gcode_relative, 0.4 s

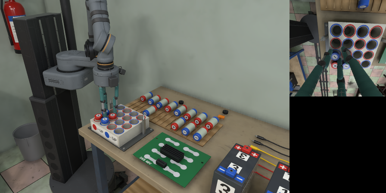R 372 -177 70, -2 -1 -100, 90 43 -2, 38. Base. Camera 816 -867 563, -33 82 -46, 93 37 0

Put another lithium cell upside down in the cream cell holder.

G91 G1 X-0.5 Y-0.6 Z1.3 A0.5 B0.1 C1.5 S52.7
